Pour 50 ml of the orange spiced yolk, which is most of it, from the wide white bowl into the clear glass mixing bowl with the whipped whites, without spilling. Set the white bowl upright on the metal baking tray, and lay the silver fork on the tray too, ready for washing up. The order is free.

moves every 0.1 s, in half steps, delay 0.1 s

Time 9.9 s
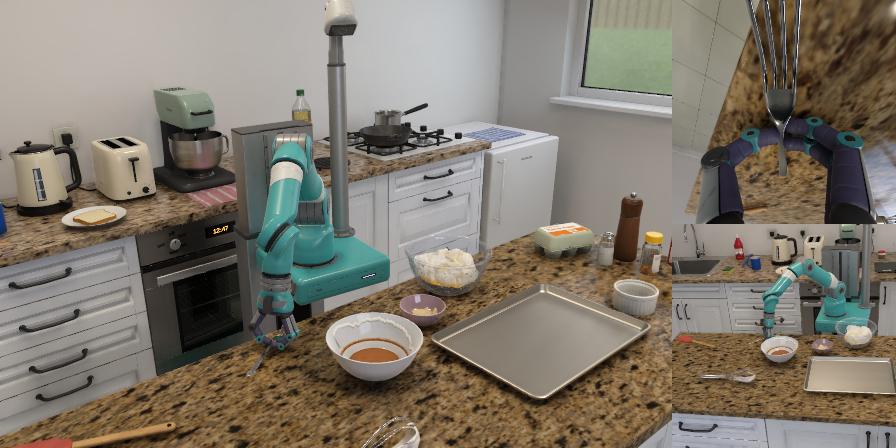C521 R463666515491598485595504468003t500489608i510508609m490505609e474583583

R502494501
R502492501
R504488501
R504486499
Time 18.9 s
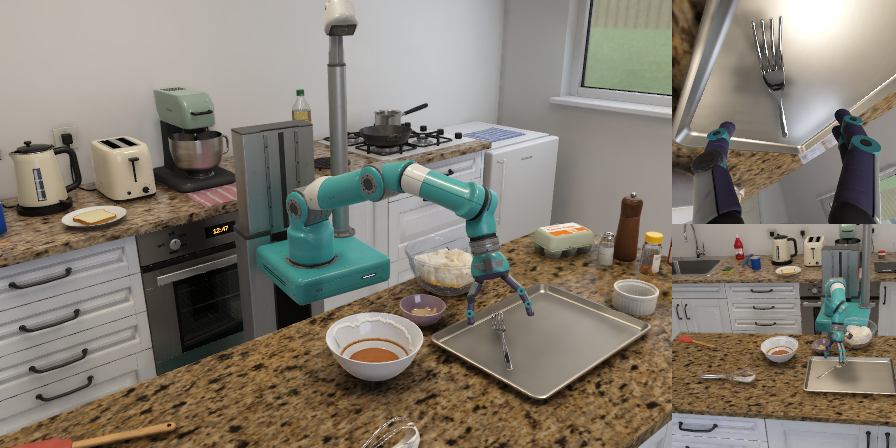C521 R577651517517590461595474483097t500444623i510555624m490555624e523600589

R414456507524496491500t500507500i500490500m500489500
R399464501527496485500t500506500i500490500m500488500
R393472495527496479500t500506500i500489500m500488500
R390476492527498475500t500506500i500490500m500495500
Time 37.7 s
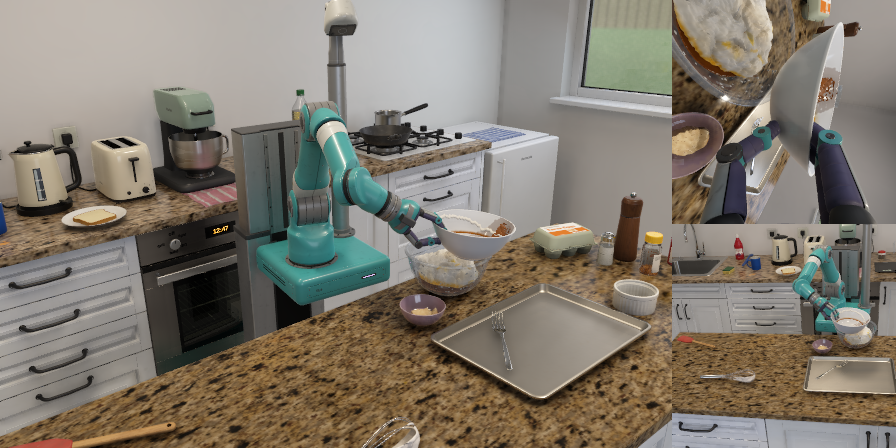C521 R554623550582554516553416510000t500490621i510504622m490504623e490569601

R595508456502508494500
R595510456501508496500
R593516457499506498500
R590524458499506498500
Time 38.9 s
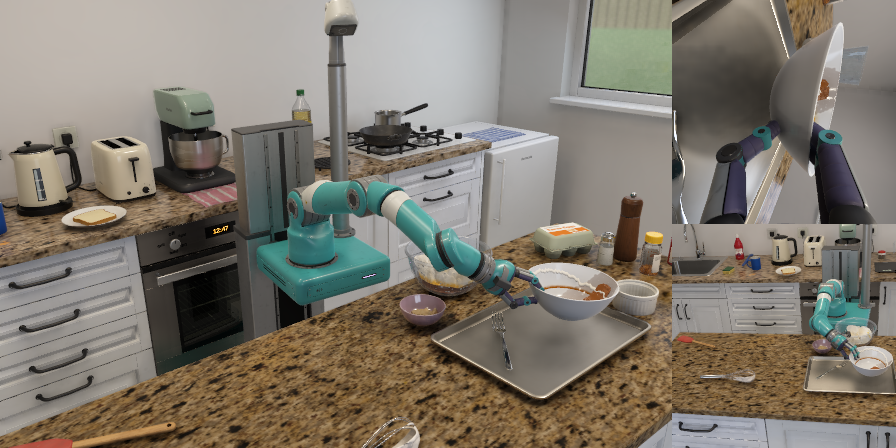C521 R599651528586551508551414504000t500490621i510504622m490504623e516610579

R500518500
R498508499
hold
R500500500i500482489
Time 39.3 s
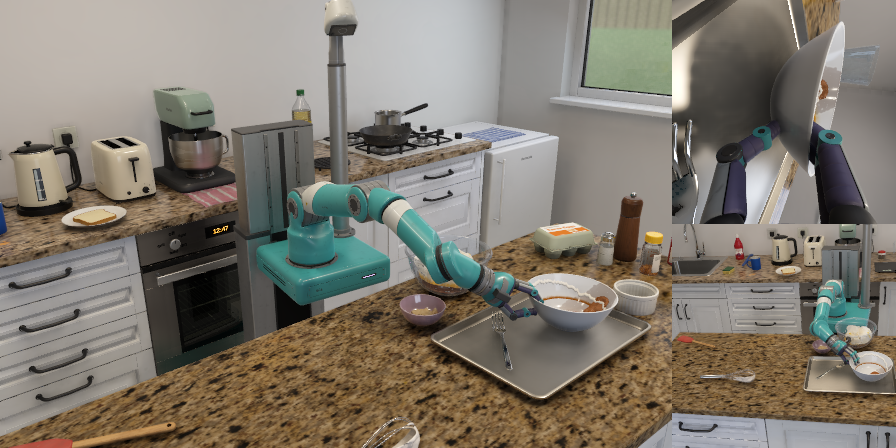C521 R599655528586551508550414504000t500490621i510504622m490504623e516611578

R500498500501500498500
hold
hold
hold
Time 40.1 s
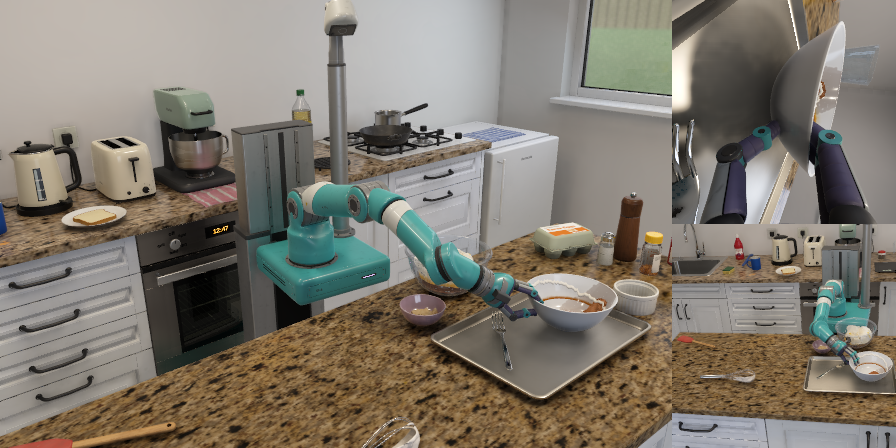C521 R599655528586550508550414504000t500490621i510504622m490504623e516611578

Rt500499500i500502500m500502500
Rt500497500i500502500m500502500
Rt500497500i500503500m500503500
Rt500490500i500512500m500513500
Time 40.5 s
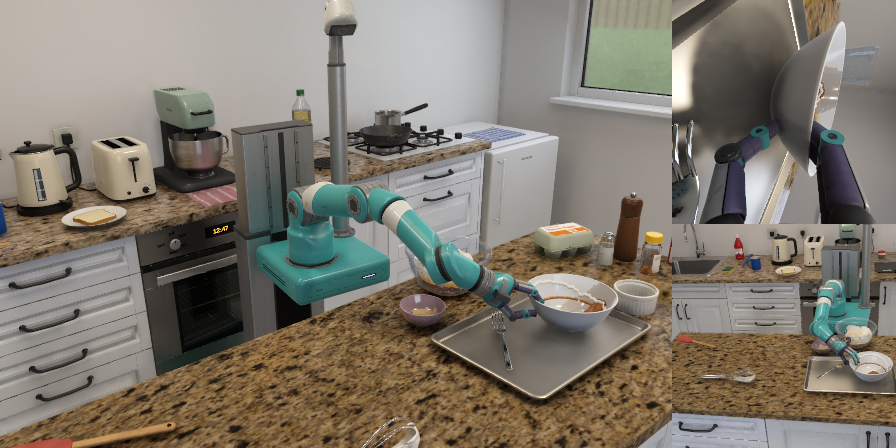C521 R599655528586550508550414504005t500487621i510507623m490507623e516611578

Rt500481501i500520500m500520500
Rt500475500i500525500m500522500
Rt500482500i500521500m500520500
Rt500492500
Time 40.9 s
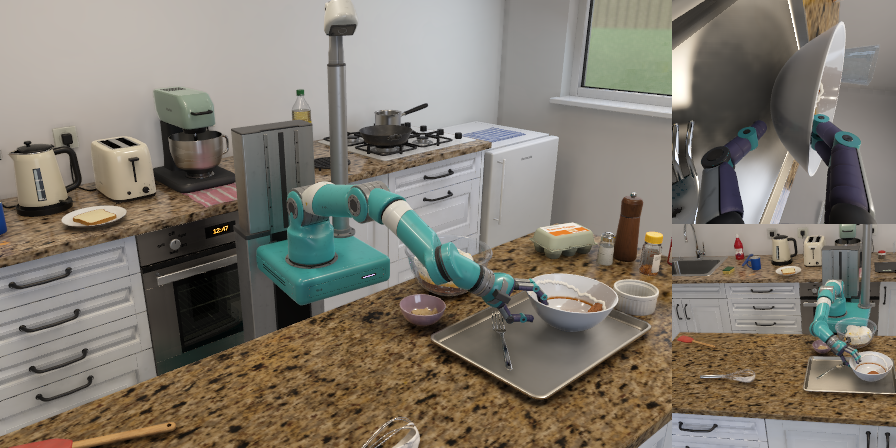C521 R599655528586550508550414504038t500471622i510523623m490523623e516611578

Rm500508500
hold
hold
hold
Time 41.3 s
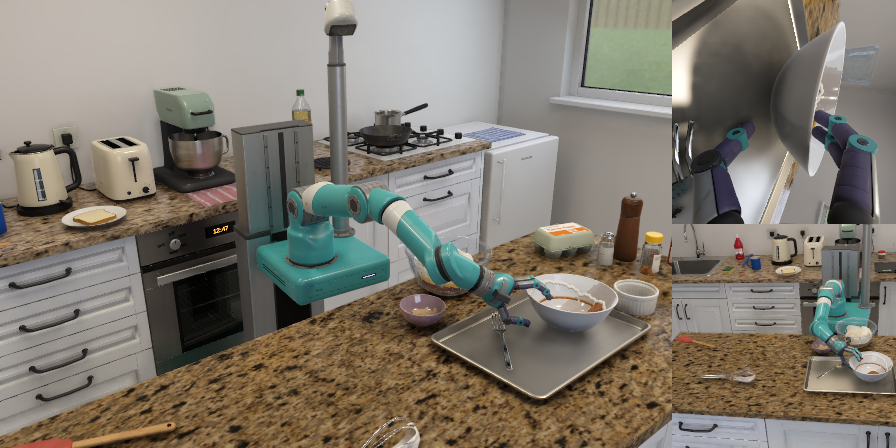C521 R599655528586550508550414504059t500463622i510536623m490536623e516611578

hold
hold
hold
hold
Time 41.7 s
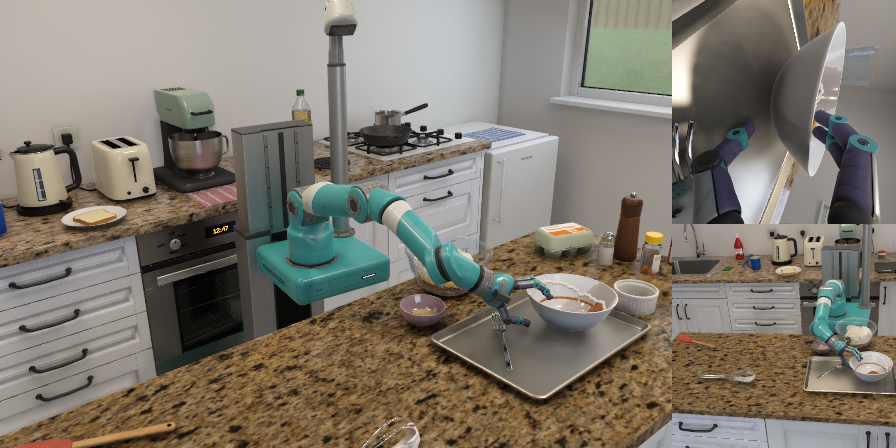C521 R599655528586550508550414504059t500463622i510536623m490536623e516611578

R500498500
R498494499
R492486500
R485478500
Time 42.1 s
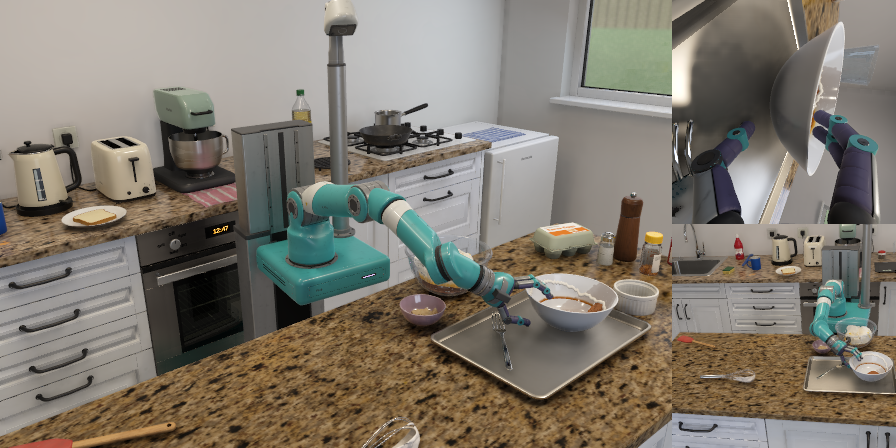C521 R599654528586550508550414504059t500463622i510536623m490536623e516610578

R478462497
R468446496
R455432497
R445422496
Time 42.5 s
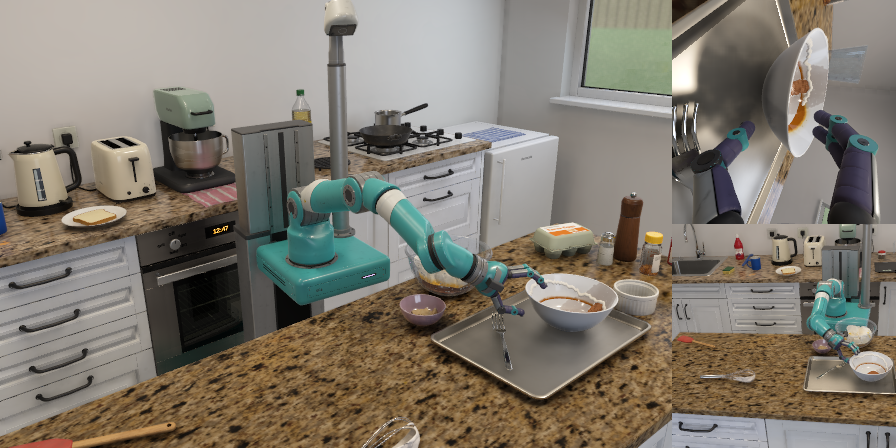C521 R593645528586550508550413504059t500463622i510536623m490536623e511601580

R439424496
R439434496
R449448495
R466466496
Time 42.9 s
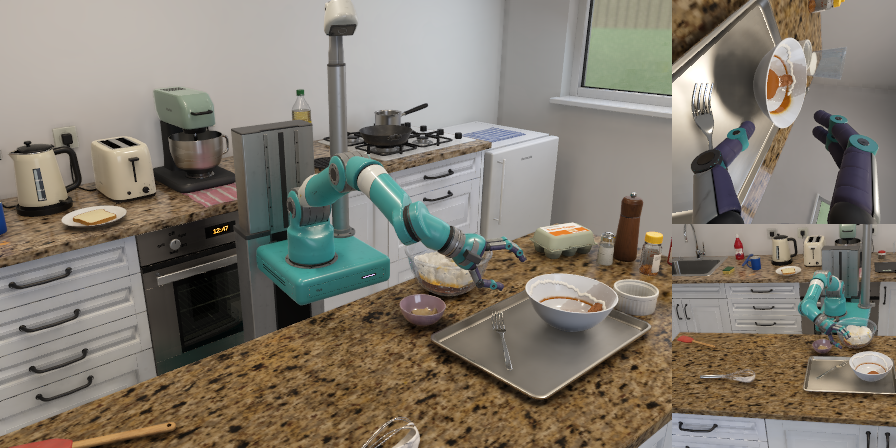C521 R580630527586550507550413504059t500463622i510536623m490537623e504591582

R482482497
hold
hold
hold
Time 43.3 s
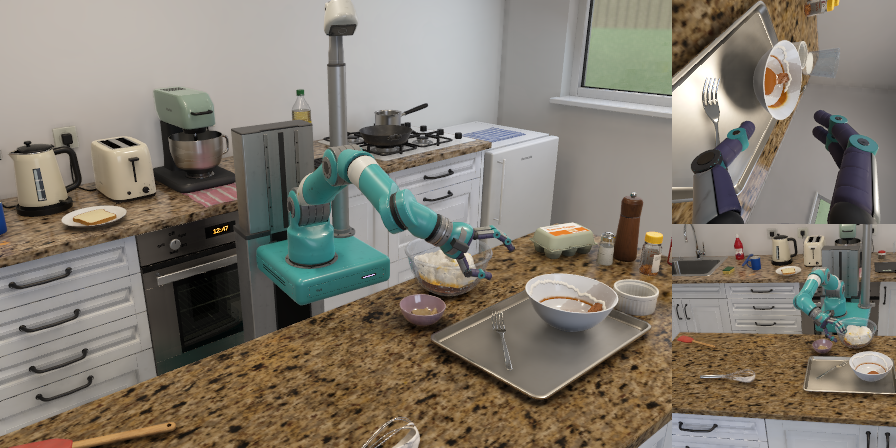C521 R576626526586550508550414504059t500463622i510536623m490537623e502590582

hold
hold
hold
hold
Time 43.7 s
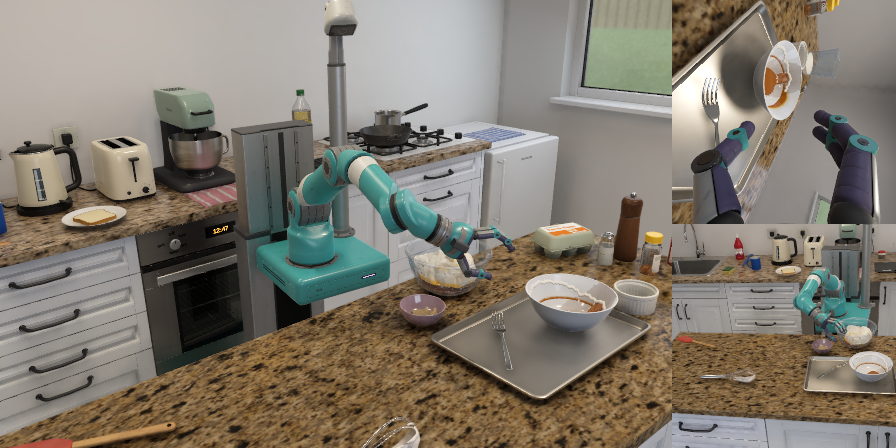C521 R577626526586550508550414504059t500463622i510536623m490537623e502590582

hold
hold
hold
hold
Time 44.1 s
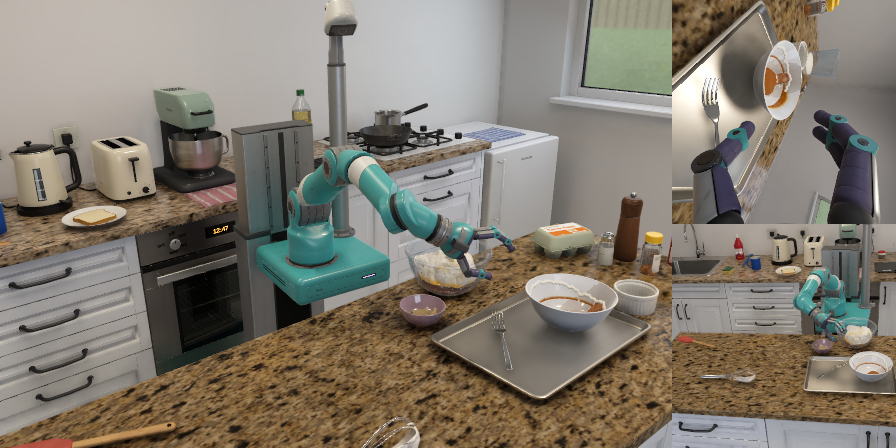C521 R577626526586550508550414504059t500463622i510536623m490537623e502590582

hold
hold
hold
hold
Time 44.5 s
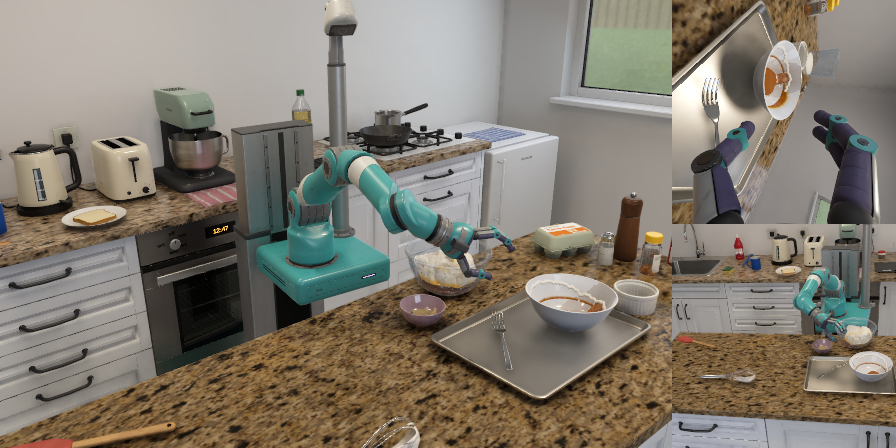C521 R577626526586550508550414504059t500463622i510536623m490537623e502590582

done
